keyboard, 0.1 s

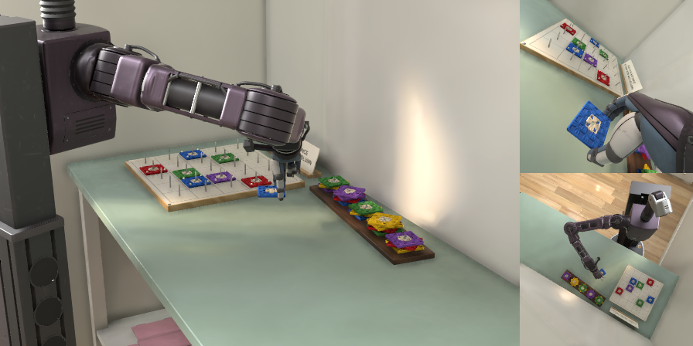R 35 636 1649, 1 100 0, 0 0 100, 54, tips 12 5 104, 20 72 105, 5 72 105, -9 35 49, -18 34 45. Base. Camera 717, 0 34 94, 100 1 0

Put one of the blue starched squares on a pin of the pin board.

> a21 w13 q2 x15
